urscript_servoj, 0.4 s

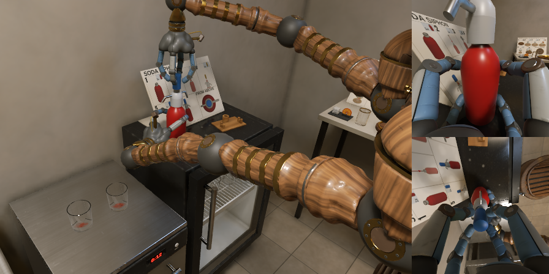R joints 42 99 -82 70 96 -101 -79, 815 -341 299, 0 0 -100, -32 95 0, 43, tips 0 -32 179, 31 0 179, 0 31 179, -32 0 179. L joints -34 75 125 29 -21 -84 15, 814 -335 92, 0 -100 0, -70 0 71, 111, tips 0 66 178, 66 -1 179, 2 -65 179, -65 1 178. Torso joints 333. Base. Camera 213 626 724, 37 -77 -52, -89 -46 6
servoj([0.7282, 1.7295, -1.4308, 1.2267, 1.6742, -1.7541, -1.3754]) # right
rq_move(199) # right
set_thumb([0.000, -0.032, 0.179]) # right
set_index([0.031, 0.000, 0.179]) # right
set_middle([0.000, 0.031, 0.179]) # right
set_ring([-0.032, 0.000, 0.179]) # right
servoj([-0.5953, 1.3005, 2.1805, 0.5029, -0.3608, -1.4683, 0.2564]) # left
rq_move(110) # left
set_thumb([0.000, 0.066, 0.178]) # left
set_index([0.066, -0.001, 0.179]) # left
set_middle([0.002, -0.065, 0.179]) # left
set_ring([-0.065, 0.001, 0.178]) # left
set_torso([0.333])
set_base([0.000, 0.000, 0.0000])

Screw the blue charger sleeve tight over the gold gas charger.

servoj([0.7271, 1.7192, -1.4139, 1.2301, 1.6552, -1.7663, -2.0864]) # right
rq_move(198) # right
set_thumb([0.000, -0.031, 0.179]) # right
set_index([0.031, -0.001, 0.179]) # right
set_ring([-0.031, 0.000, 0.179]) # right
servoj([-0.5949, 1.2987, 2.1801, 0.5021, -0.3616, -1.4683, 0.2528]) # left
rq_move(130) # left
set_thumb([0.002, 0.039, 0.172]) # left
set_index([0.025, 0.019, 0.164]) # left
set_middle([-0.021, -0.026, 0.165]) # left
set_ring([-0.028, -0.020, 0.166]) # left
set_base([0.000, 0.000, -0.0002])
